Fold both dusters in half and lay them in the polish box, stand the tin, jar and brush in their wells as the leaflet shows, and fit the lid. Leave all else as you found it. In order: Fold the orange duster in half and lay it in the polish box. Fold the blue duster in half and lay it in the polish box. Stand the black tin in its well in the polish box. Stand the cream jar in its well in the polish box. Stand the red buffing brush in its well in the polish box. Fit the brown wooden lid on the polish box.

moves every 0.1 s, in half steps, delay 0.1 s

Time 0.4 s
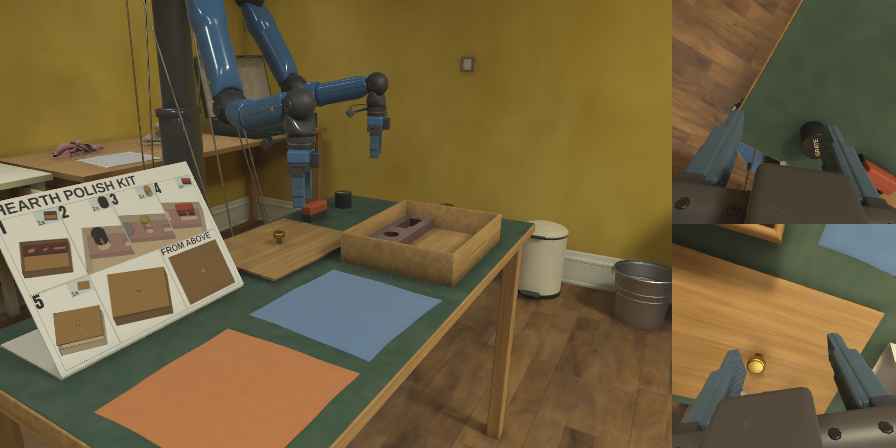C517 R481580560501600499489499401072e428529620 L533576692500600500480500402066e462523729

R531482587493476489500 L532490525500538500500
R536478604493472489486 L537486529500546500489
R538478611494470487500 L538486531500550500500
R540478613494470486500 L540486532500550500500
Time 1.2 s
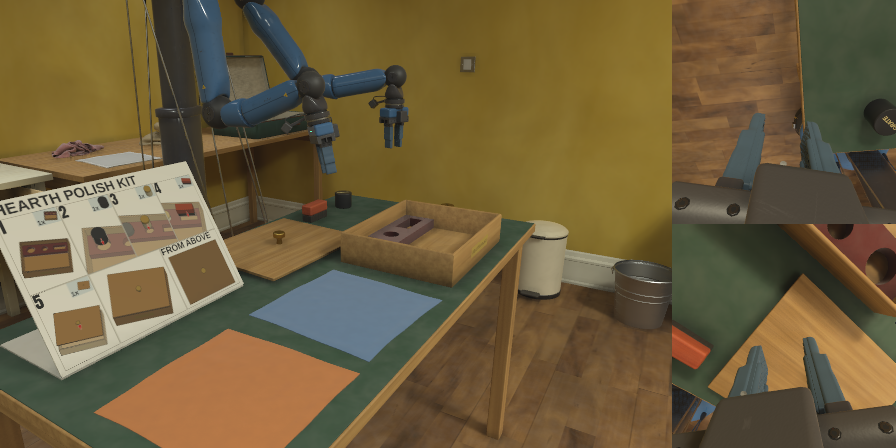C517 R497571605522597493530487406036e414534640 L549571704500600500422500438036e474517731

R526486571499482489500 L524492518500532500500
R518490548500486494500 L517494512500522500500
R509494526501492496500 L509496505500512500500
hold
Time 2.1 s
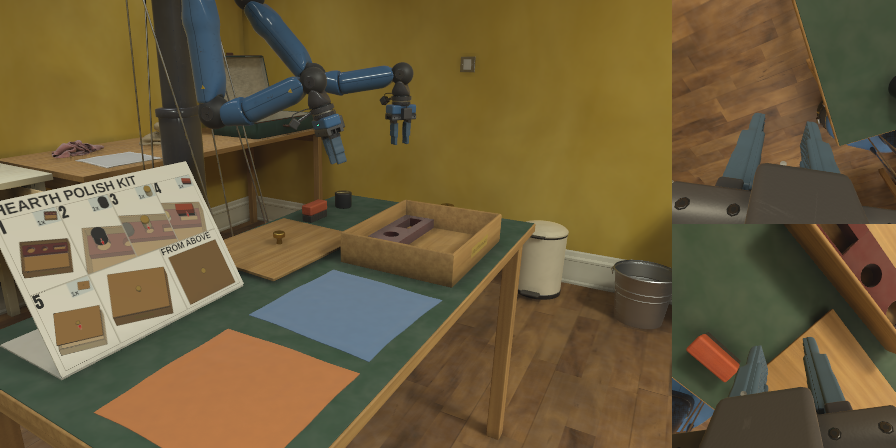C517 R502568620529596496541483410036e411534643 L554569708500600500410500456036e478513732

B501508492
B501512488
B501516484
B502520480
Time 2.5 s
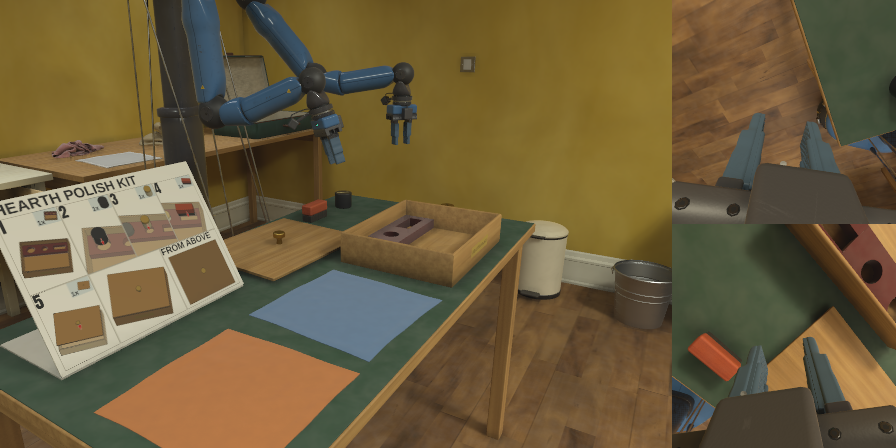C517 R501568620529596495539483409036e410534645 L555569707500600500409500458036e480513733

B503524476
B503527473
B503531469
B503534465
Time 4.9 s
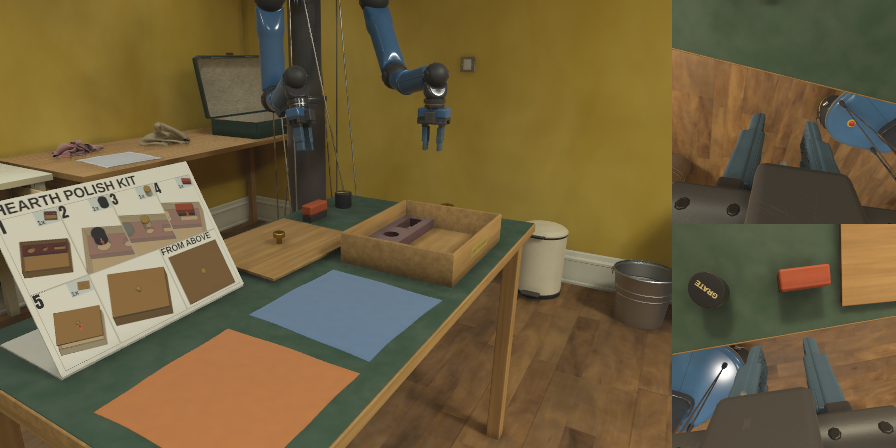C517 R475568669513595473448483416036e443534757 L577569674500600500414500551036e556513751

B509568430
B510567431
B509567432
B508566433
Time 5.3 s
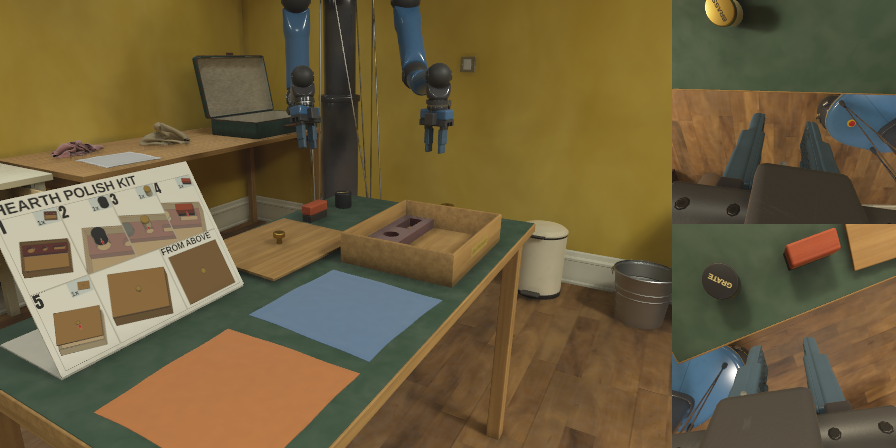C517 R476568682506595471431483429036e465534775 L578569664500600500427500568036e573513744

B508565434
B509563436
B508561438
B508560439
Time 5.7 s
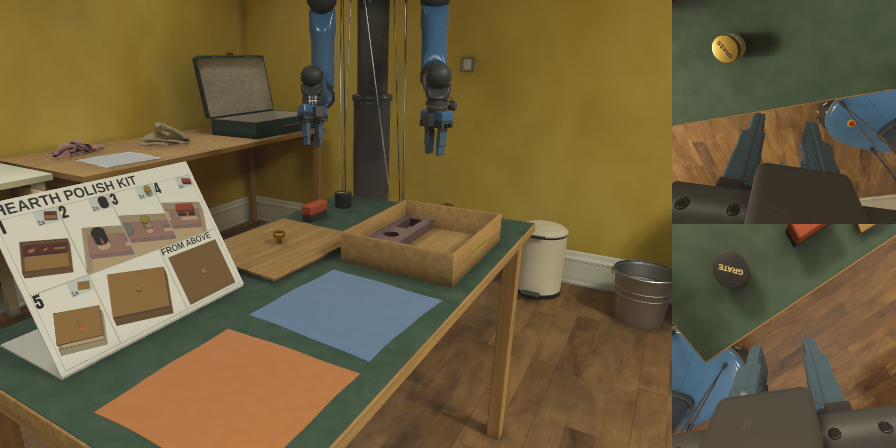C517 R480568693500595470418483445036e488534787 L576569656500600500442500582036e588513734

B507558441
B507555444
B506552447
B506550449
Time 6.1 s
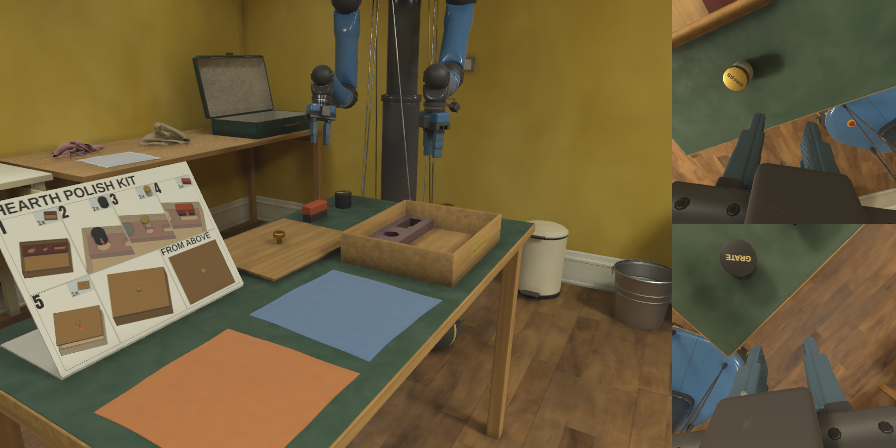C517 R486568703495596471410483461036e510534793 L573569648500600500458500591036e599513723

B505547451
B505544455
B505542458
B504539461
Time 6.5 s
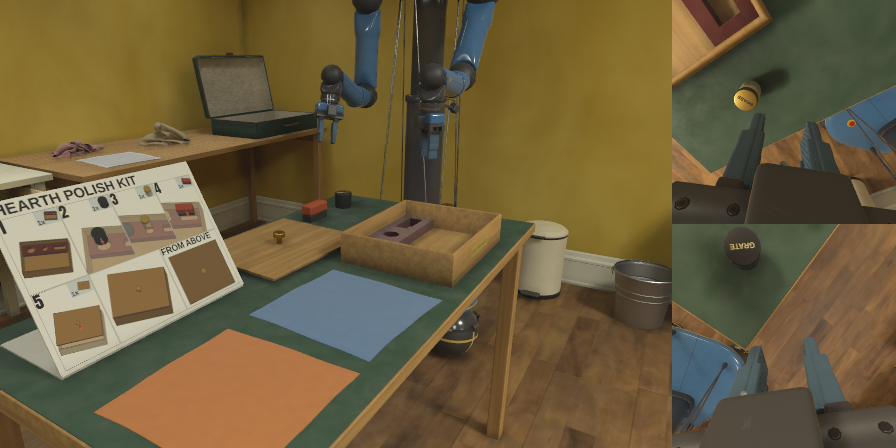C517 R491568710491595472405483475036e529534795 L569569643500600500473500596036e606513713

B503535465
B503531469
B503527472
B502524475
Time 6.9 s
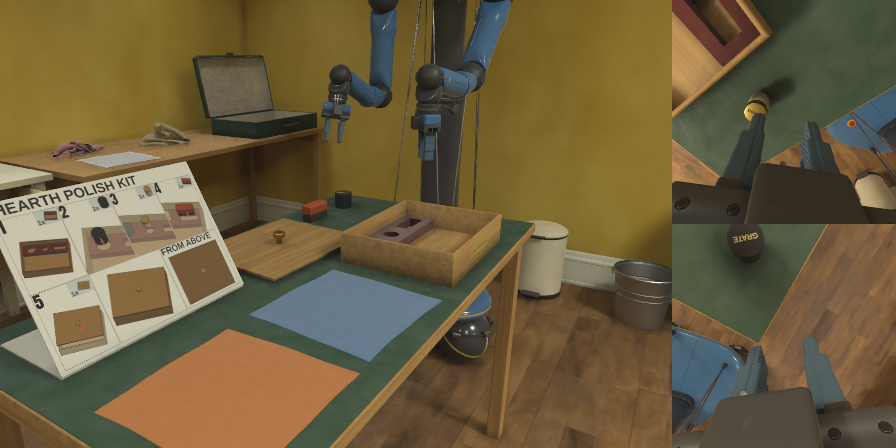C517 R496568714487596473402483486036e544534795 L566569639500600500483500599036e611513705

B502521479
B502517483
B501513487
B500509491
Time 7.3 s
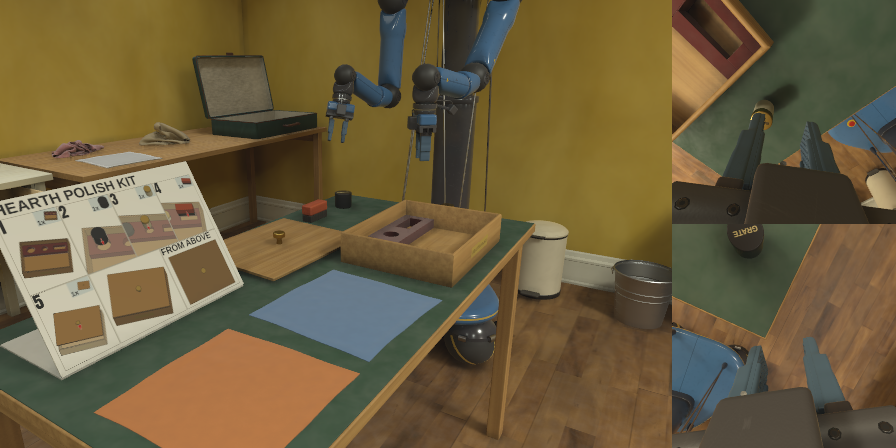C517 R499568716486596474402483492036e552534794 L563569637500600500490500600036e613513699

B500505495
hold
B500502498
B499506496
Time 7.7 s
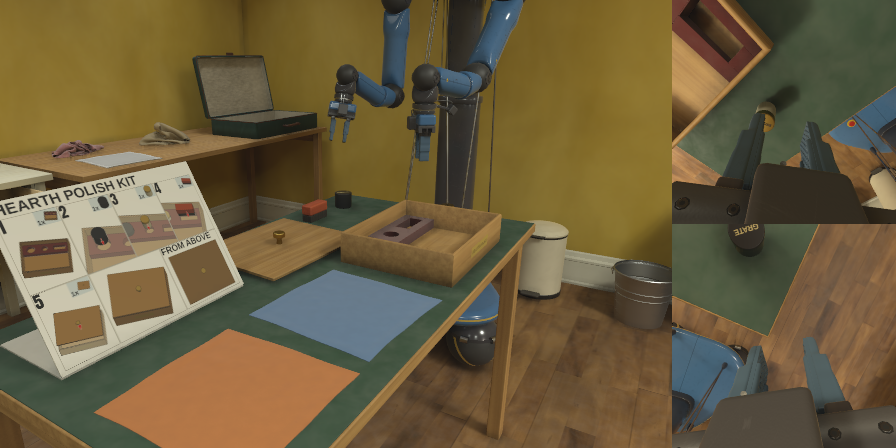C517 R500568717485596474402483494036e554534794 L563569636500600500492500600036e613513698

B498510493
B498514491
B497517489
B497521486
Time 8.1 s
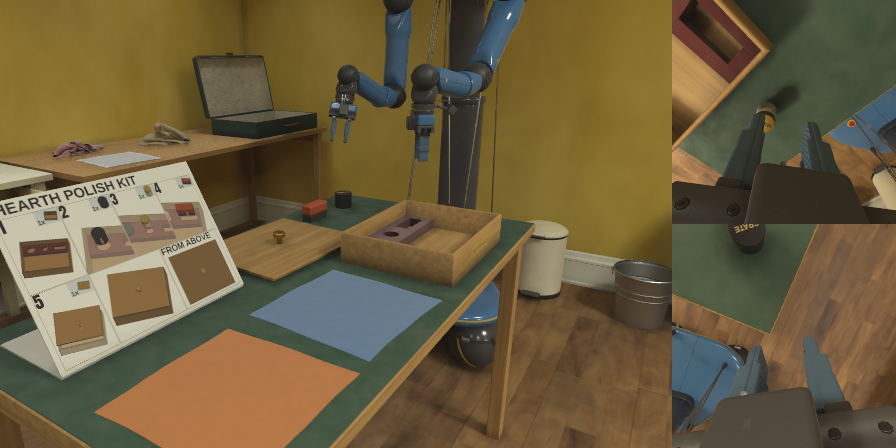C517 R502568718485596475401484496036e558534794 L563569636500600500494500600036e615513697

B496524484
B496527481
B495529479
B495533477
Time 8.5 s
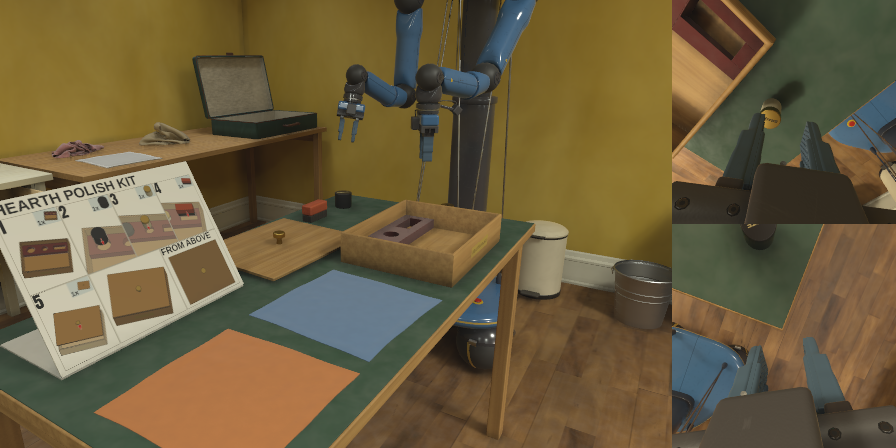C517 R509568720484596475401483501036e568534792 L566569635500600500499500600036e621513693

B495536476
B495539474
B494541472
B493544469
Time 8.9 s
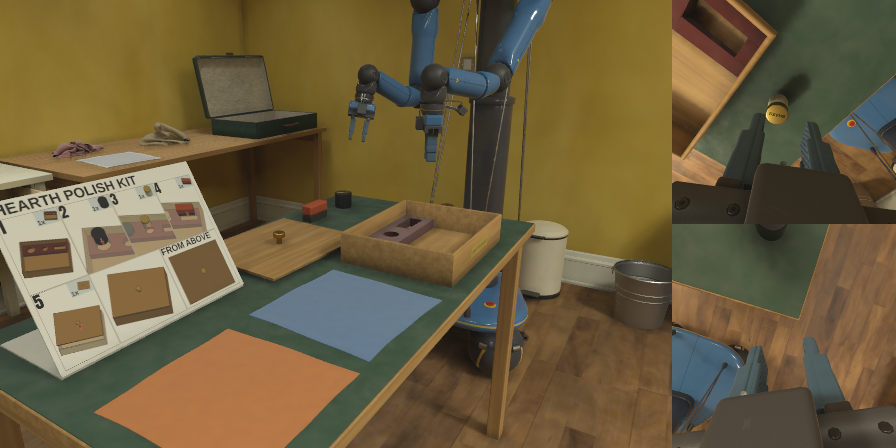C517 R519568722482596477402483509036e584534790 L569569633500600500507500600036e628513686

B493547468
B493549467
B493551465
B493552464
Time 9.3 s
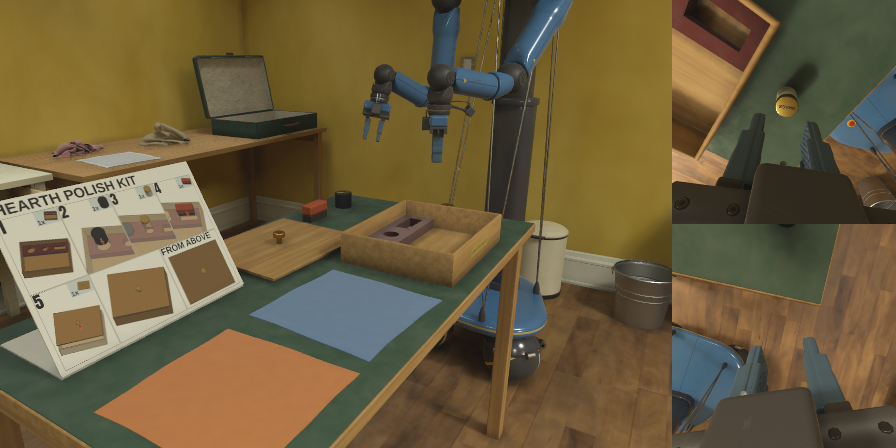C517 R532568724480596478403483518036e603534785 L574569630500600500516500599036e638513677

R501500498 B493554463
B493556462
B493558460
B492558460
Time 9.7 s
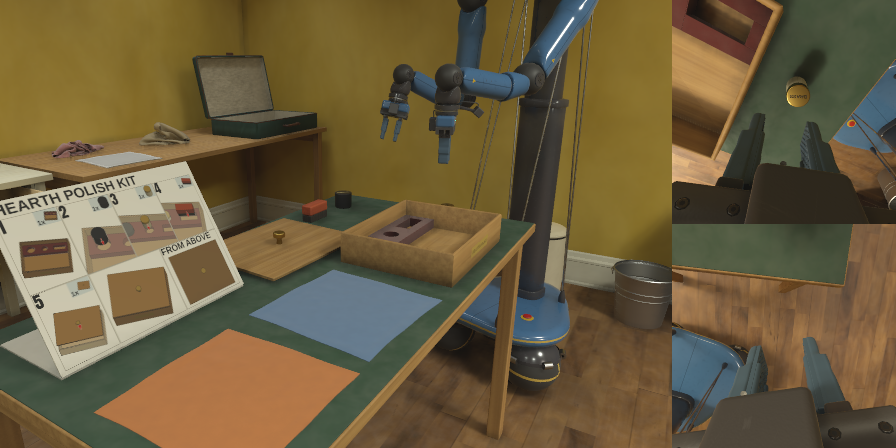C517 R548568724477596481406483529036e626534776 L578569626500600500528500596036e647513666

B492559459
B492560459
B492561459
B492560459
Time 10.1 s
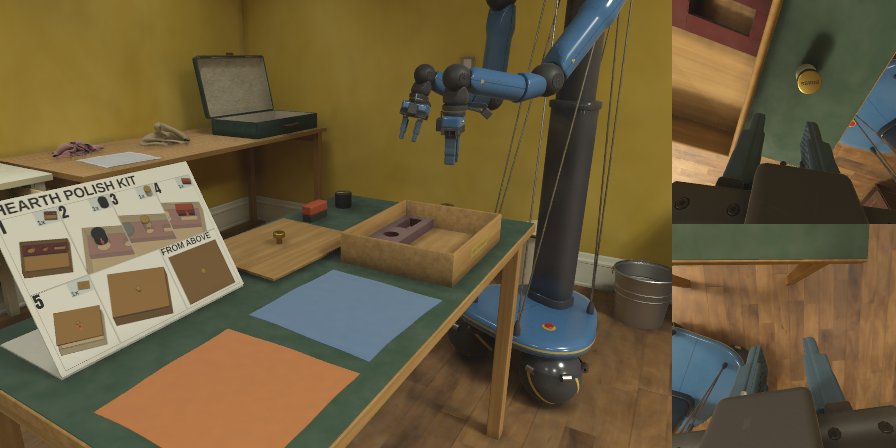C517 R565568722475595484410483541036e649534764 L582569621500600500540500592036e656513652

B492560458
B492561458
B492561458
B492560459
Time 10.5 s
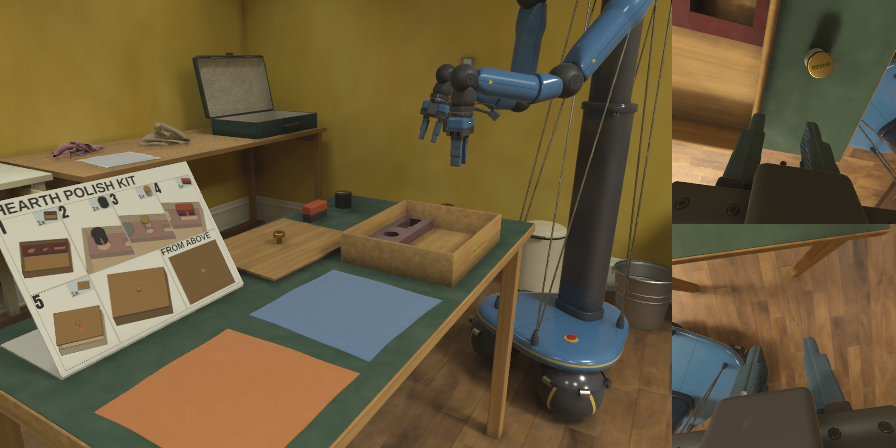C517 R582568717473596488416483552036e671534748 L586569615500600500551500586036e663513636

B492559460
B492558461
B492556461
B493555462
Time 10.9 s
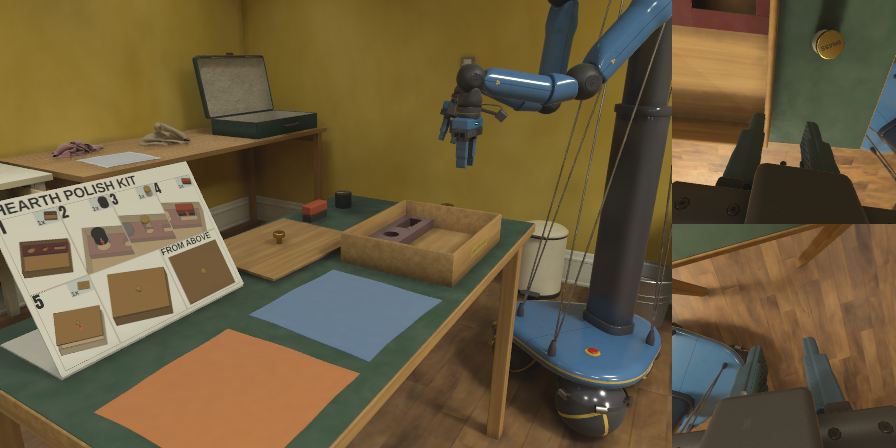C517 R598568711472595491424483562036e690534731 L589569609500600500562500579036e668513620

B493554463
B493552464
B493550465
B493548467
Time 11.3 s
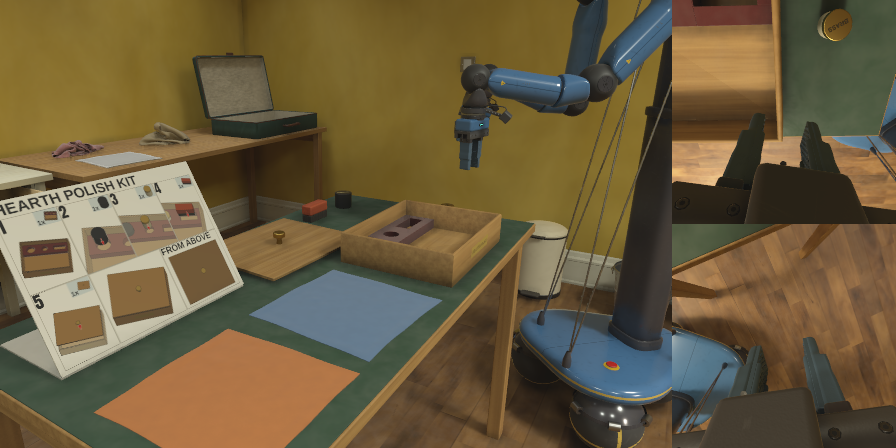C517 R611568704471596494432483571036e705534713 L591569603500600500570500571036e671513605

B493546469
B494543470
B494541472
B494538474
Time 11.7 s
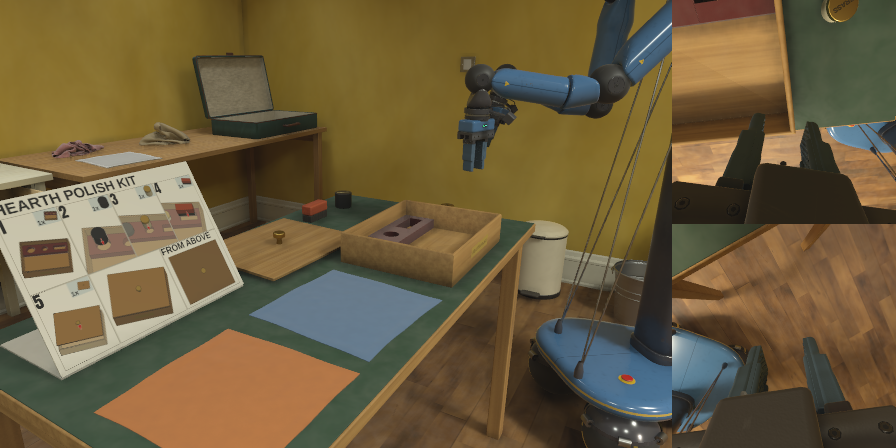C517 R623568696470595497439483577036e716534696 L592569598500600500577500564036e672513593

B495535476
B496532478
B495529480
B495526482
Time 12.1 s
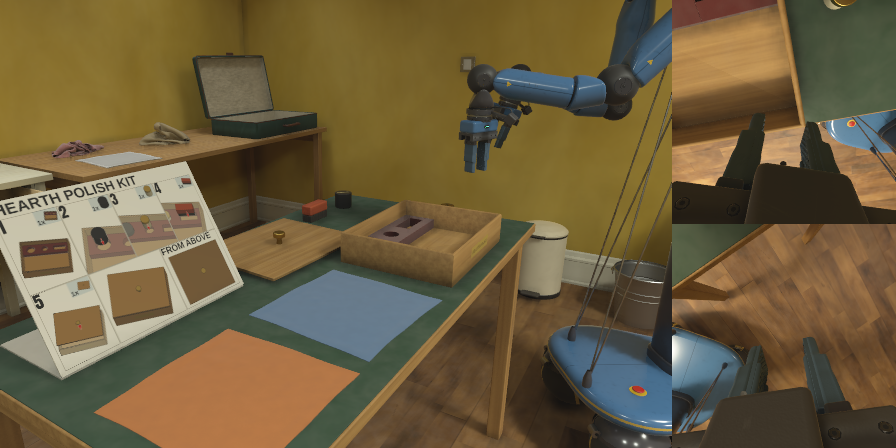C517 R630568690470595500445483582036e724534682 L593569594500600500582500558036e671513582

B496523484
B497519487
B498515489
B498512492
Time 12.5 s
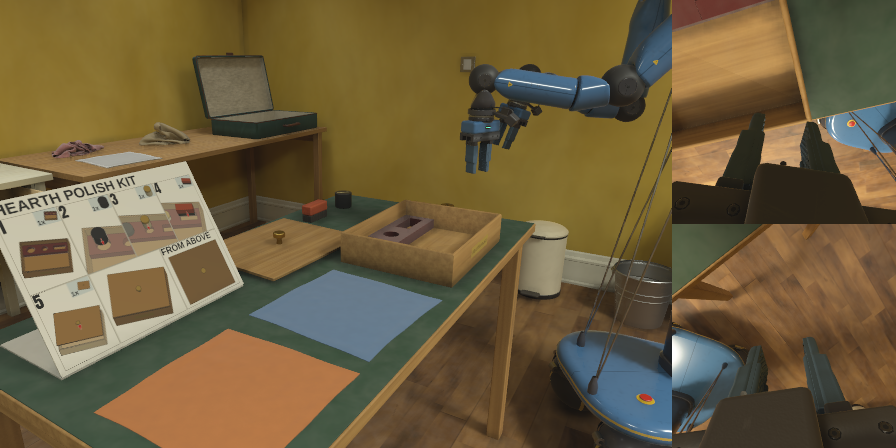C517 R636568685470595501449483584036e729534673 L593569592500600500585500553036e671513576

B499509494
B499506496
hold
B501502500
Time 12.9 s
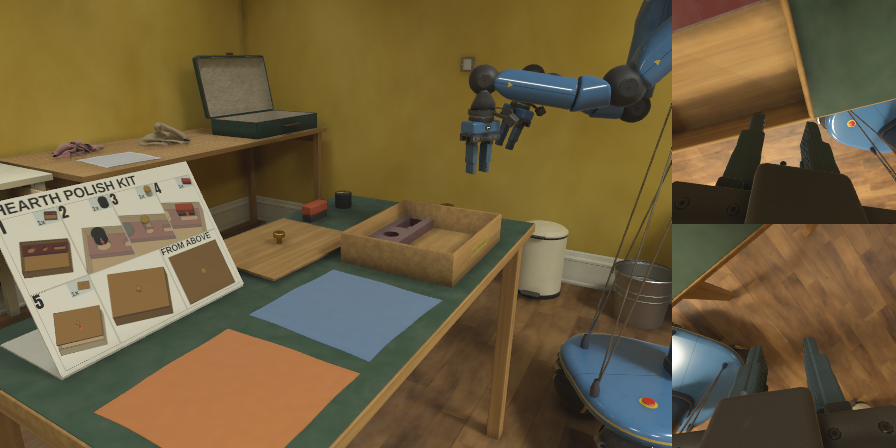C517 R637568683470596502451483585036e730534669 L593569591500600500586500552036e671513573

B504506500
B507511500
B510515500
B512519500
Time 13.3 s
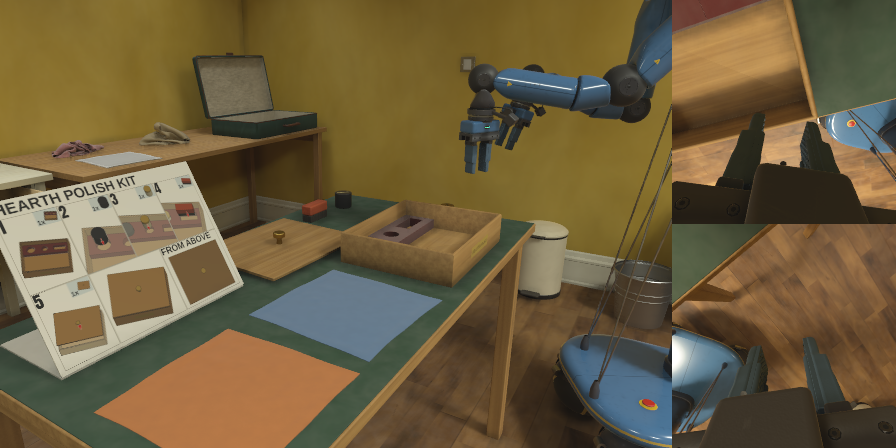C517 R636568682470595501451484586036e729534666 L592569589500600500586500552036e669513571

B514523499
B517527499
B519530499
B521534500
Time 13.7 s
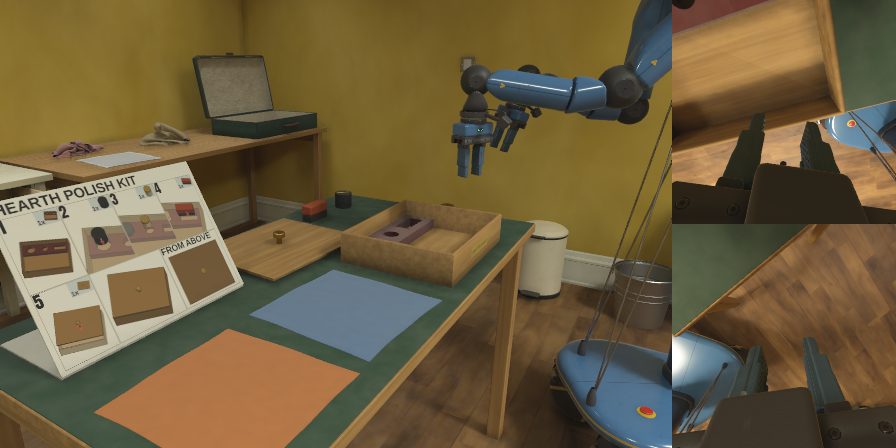C517 R629568672470596502451483586036e722534657 L584569579500600500586500551036e662513562

B523537500
B526540499
B527543499
B529546499
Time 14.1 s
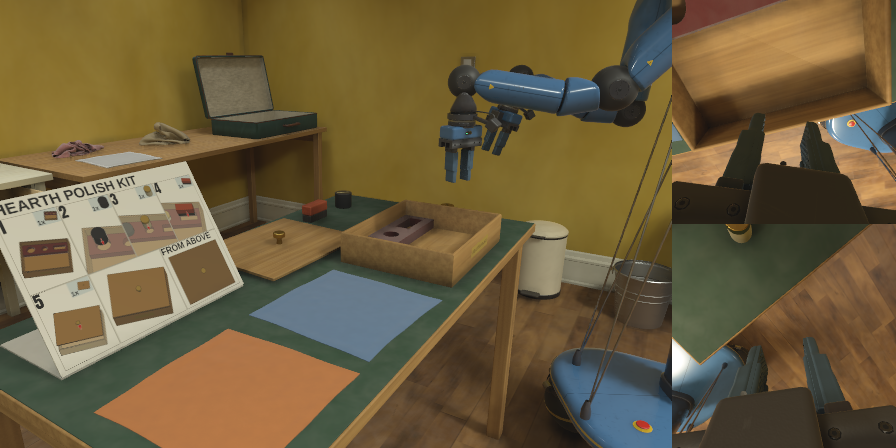C517 R618568656470595502451483586036e711534641 L573569564500600500586500551036e651513546

B530548499
B532550499
B533552499
B534554499
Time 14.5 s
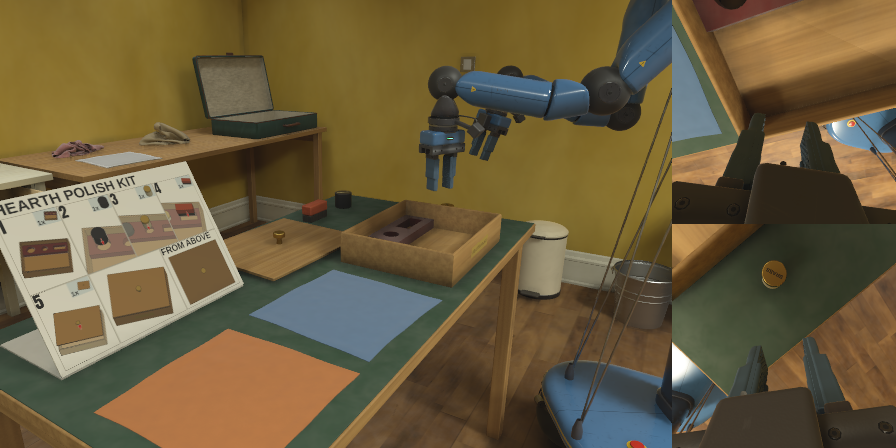C517 R603568636470596502451483586036e696534621 L558569544500600500586500551036e636513526

B535555499
B536556499
B537557499
B537558499
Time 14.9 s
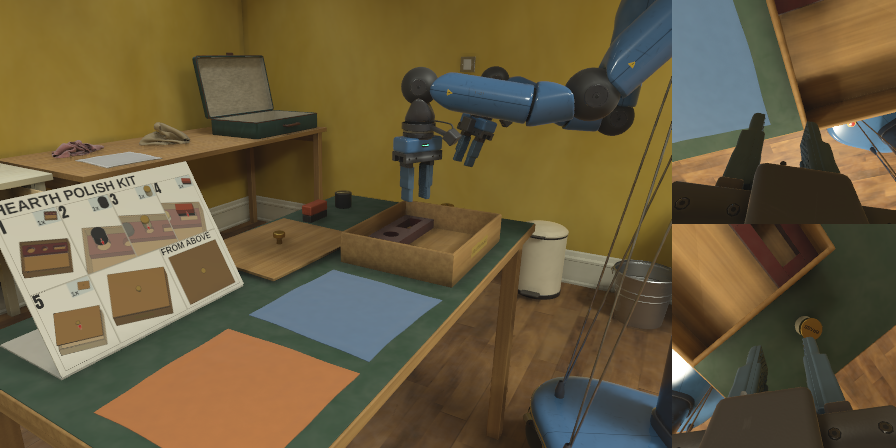C517 R586568613470596502452483586036e679534597 L541569521500600500586500551036e619513502

B536558498
B536558498
B536558499
B536557499
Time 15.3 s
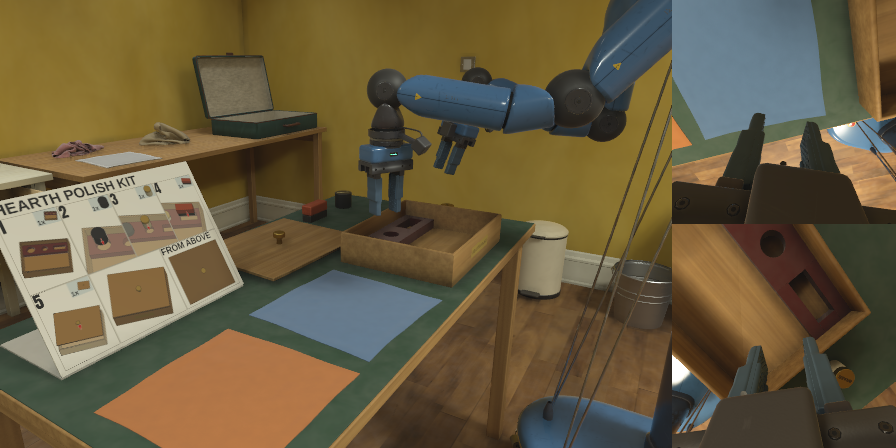C517 R568568588471596502452483586036e661534572 L523569496500600500586500550036e600513478

B536556499
B535555499
B534553499
B532551499
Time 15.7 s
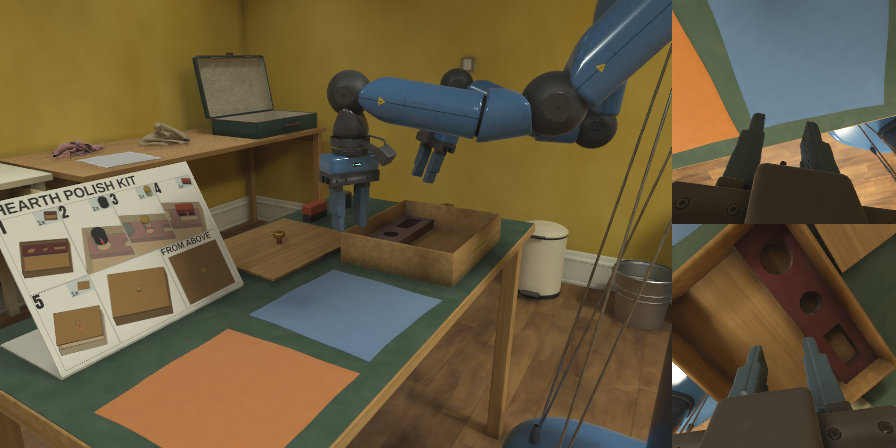C517 R551568564471596502452483586036e644534548 L505569473500600500587500550036e583513454

B531549499
B529547499
B528545499
B526542499
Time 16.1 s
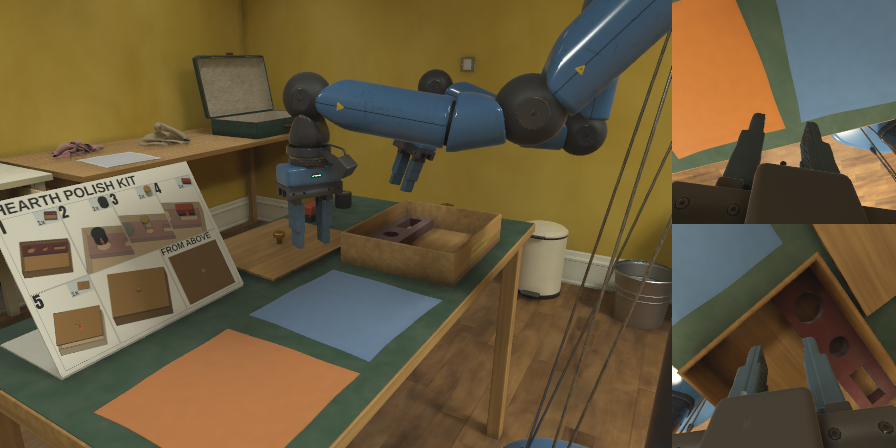C517 R536568544471596502453483587036e628534527 L489569452500600500587500550036e567513433

B525538499
B523535500
B520532500
B517528499
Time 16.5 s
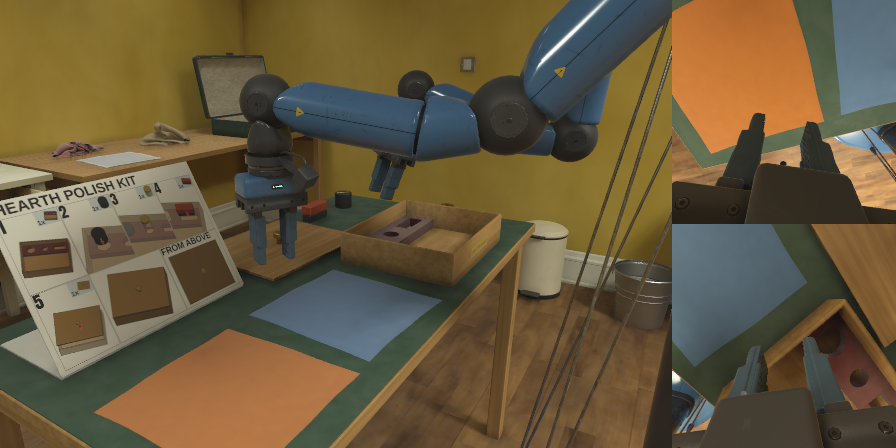C517 R523568527471596503453483587036e616534511 L477569436500600500587500550036e554513417

B515524499
B513521500
B511517500
B508513499
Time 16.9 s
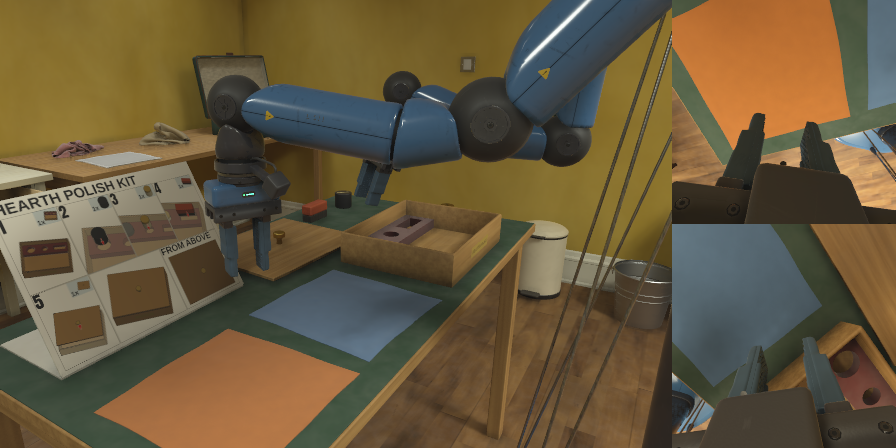C517 R515568517471596503453483587036e608534500 L469569425500600500587500550036e546513406

B506508500
B503504500
hold
hold
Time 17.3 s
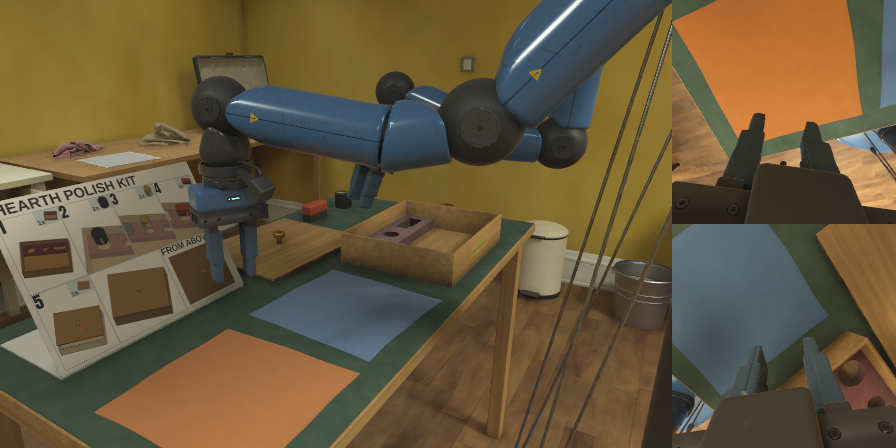C517 R512568513471596503453483587036e605534496 L466569421500600500587499550036e543513402

hold
hold
hold
hold
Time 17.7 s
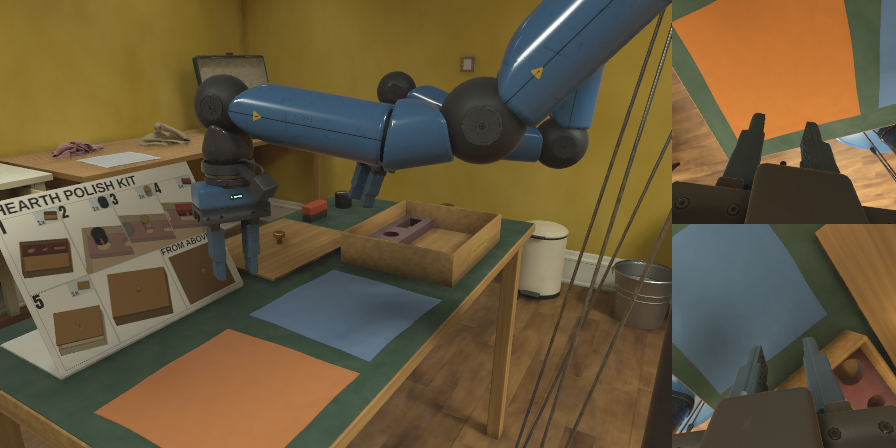C517 R513568513470595502453483587036e605534496 L466569422500600500587500549036e543513402

B503501499
B509503496
B517506493
B522508491
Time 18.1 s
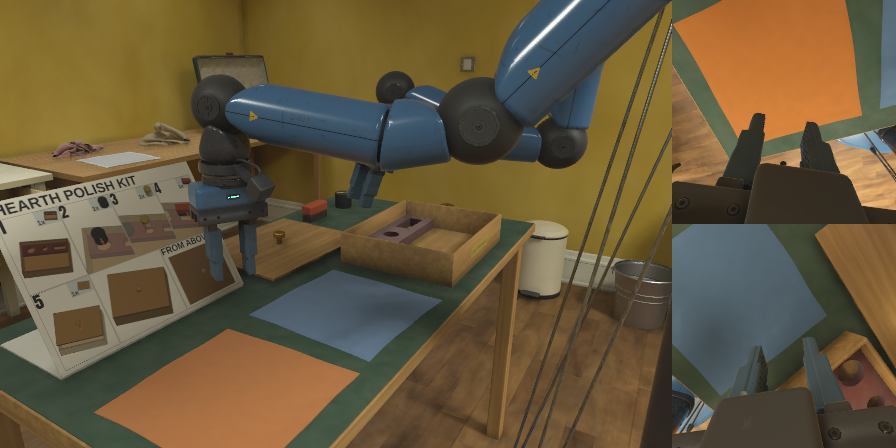C517 R512568513470595503454483587036e604534496 L465569422500600500587500549036e542513402

B527510490
B530511489
B532512488
B531511488
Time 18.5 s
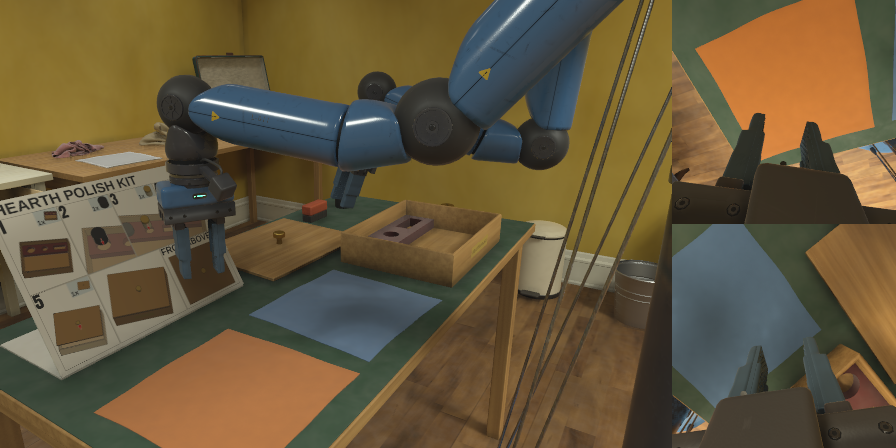C517 R502568513471596503456483588036e594534493 L452569424500600500589500546036e529513402

B530510488
B527510489
B523509490
B518507493
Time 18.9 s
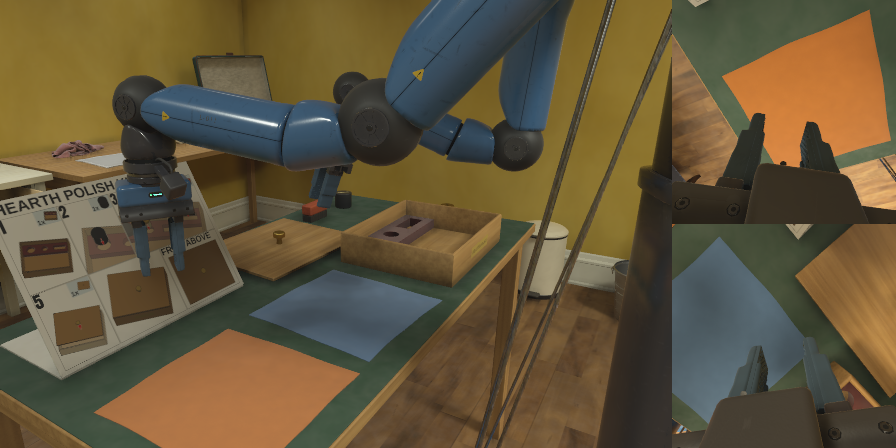C517 R491568514471596505460483590036e582534491 L437569427500600500590500543036e513513402

B512504495
B506502498
hold
hold
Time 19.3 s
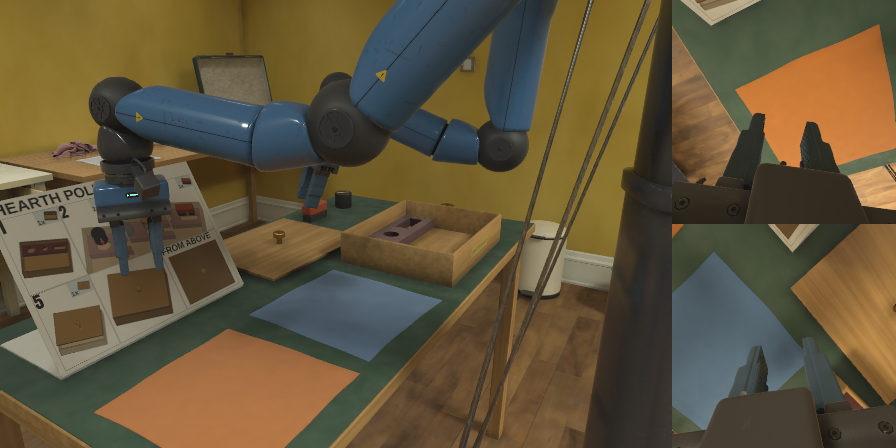C517 R485568515471596505461483591036e577534490 L431570428501600500591499542036e507513402

hold
hold
hold
R496508486501496498500 L502508494500506500500
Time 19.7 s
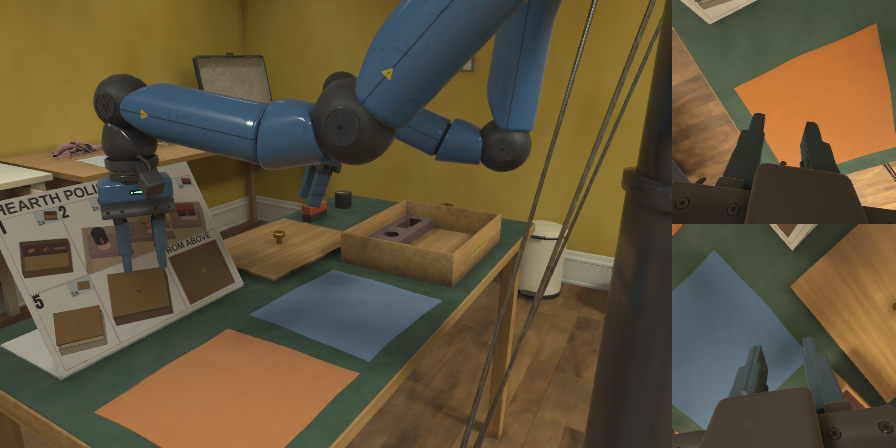C517 R486568515471595505461483591036e577534490 L432569428500600500591500542036e507513402

R496516472499494496500 L508516488500512500500
R495526450500488494500 L513526479500518500500
R491536428500484494500 L518534470500526500500
R489546410499480491500 L525546462500534500500
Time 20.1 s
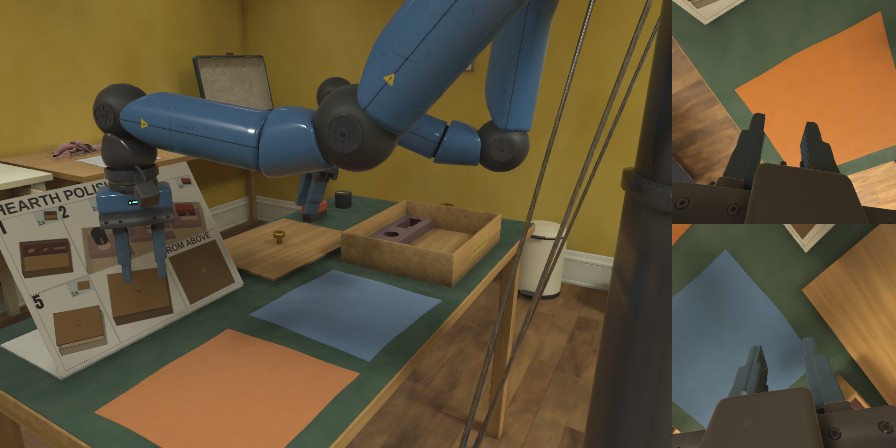C517 R485572508473596504456485588036e576534490 L433573425500600500594500534036e509515400

R488554400498476487500 L524554457500540500500
R485556395500474487500 L525558455500542500500
R486556393500474487500 L527558454500544500500
R487556395500474487500 L528560452500544500500
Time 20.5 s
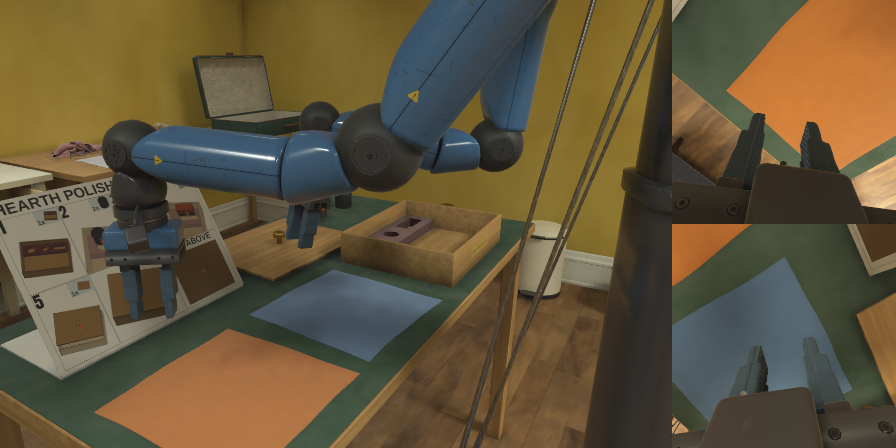C517 R482583487482598500440489579036e572534489 L438584416500600500600500505036e515520395

R487556395500474487500 L527558454500544500500
R485556395502474488500 L527558454500542500500
R487556397502476488500 L526560458499540502500
R488556406501478490500 L522558463499536502500
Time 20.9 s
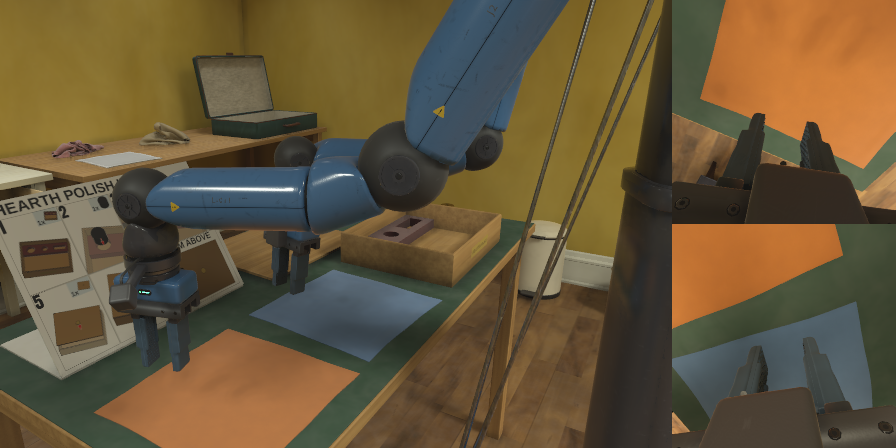C517 R479596464492600499425495566036e561532484 L444597406501600500596499471036e521524391

R488556419501480492500 L519554468500528500500
R490552440502486494500 L514548477500520500500
R493546462501490496500 L508540488498514499500
R497534482 L504530495
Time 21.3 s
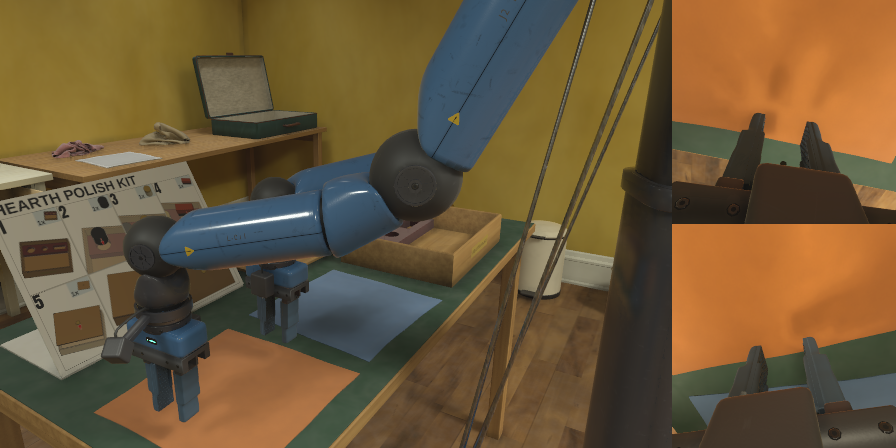C517 R477609446499600500416499554036e548528475 L448610399500600500587500451036e523526388

R499522496 L503518499
R500510500498500499500 L502508501
hold
hold
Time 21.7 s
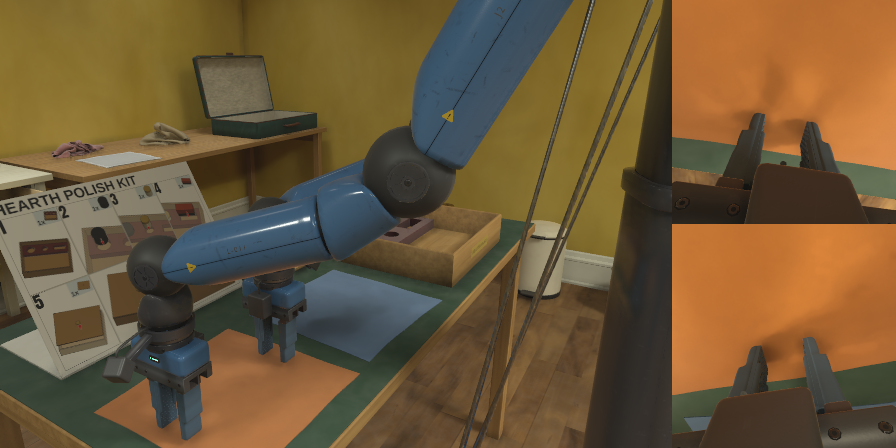C517 R476615443500600500415500552036e544526473 L449615398501600499586499448036e522525388

hold
R502506501 L500506500
R504516501 L502516501501502503500
R502518501 L502520501
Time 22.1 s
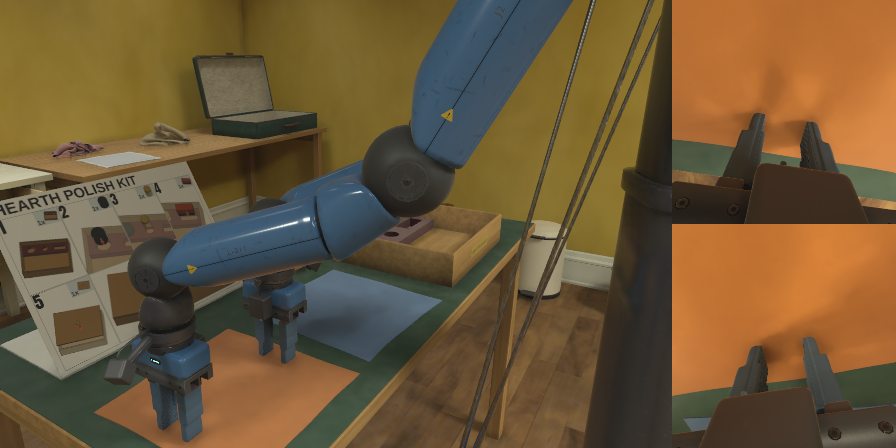C517 R477616444500600500415501552036e544526473 L449616398500600500586500448036e521525388

R501512503 L502516501
R503510503500500500500 L504516501
L503514503
R505510506501500498490 L505512504501500498490
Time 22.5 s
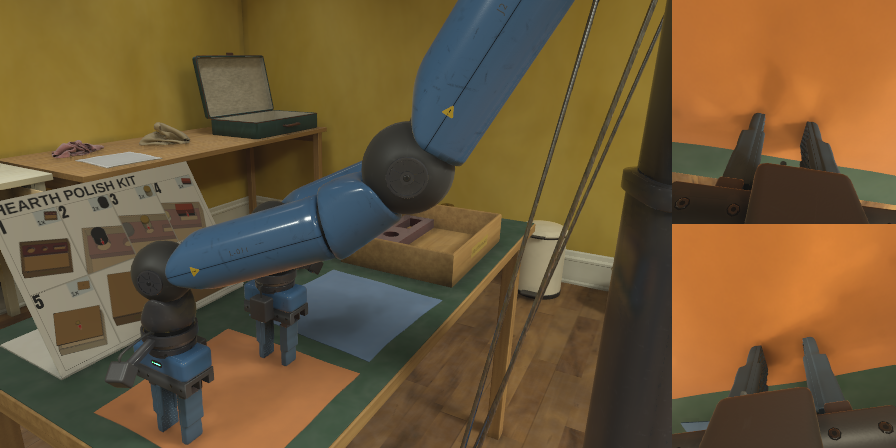C517 R477616444499600499415500552036e543525473 L449616398499600500585500448036e520524388

R505510506501500498490 L505512504502500501490
R505510506500500500490 L507510504502500501490
R506508506 L506510506
R506508508503500499490 L506510506
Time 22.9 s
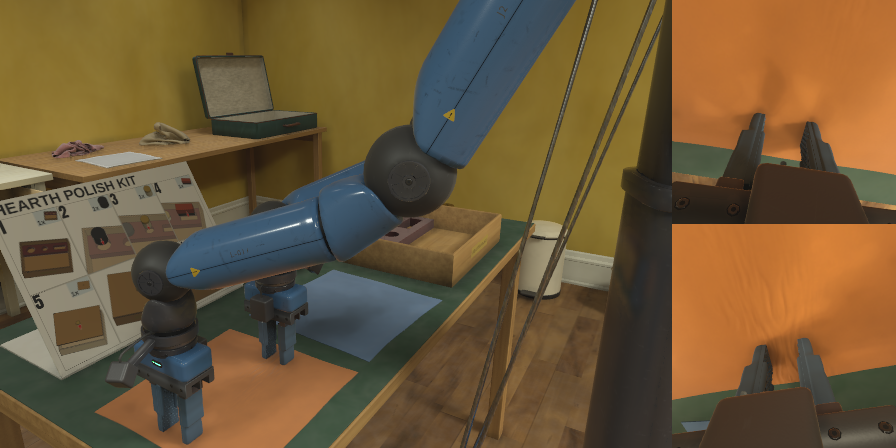C517 R477616444499600499415500552026e544526473 L449616398499600500585500447030e521525388

R504510508503500499490 L504510508500498500490
R504510508501500498490 L504510508500498500490
R503510509500500500490 L502510507502500501491
R503508509500500500492 L504510508503500499491
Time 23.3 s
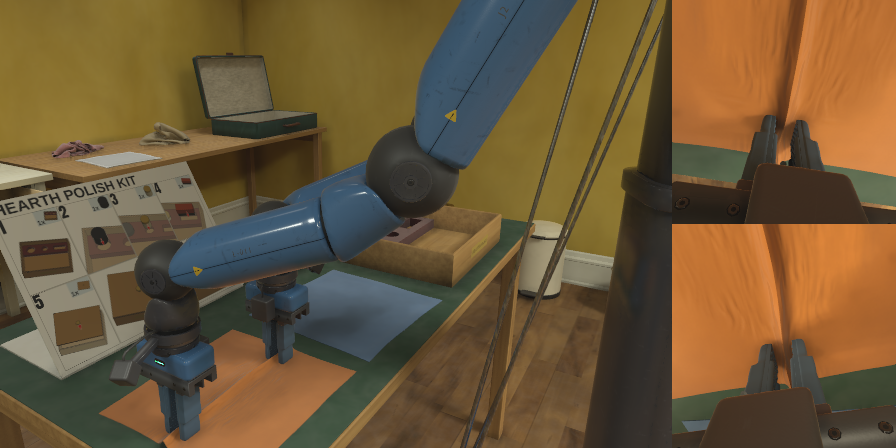C517 R477616444500600499415500552011e544526473 L450616399499600499585500448011e522525389

R505510510503498499495
L502508507500500500495
R504510508501500498500
R504510508501500498495
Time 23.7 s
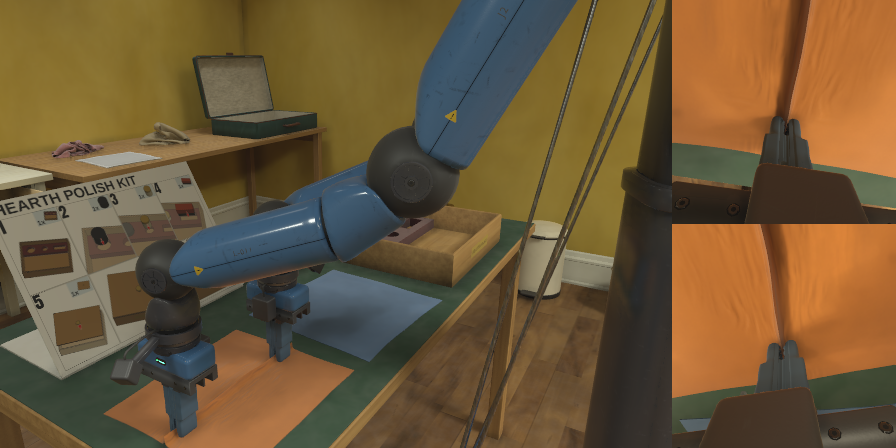C517 R478616444500600500414500552003e545526474 L450616399499600499585500448002e522525389

hold
hold
R502496507502500501500 L503496505502500501500
R502480507503500503500 L503480505505500504500
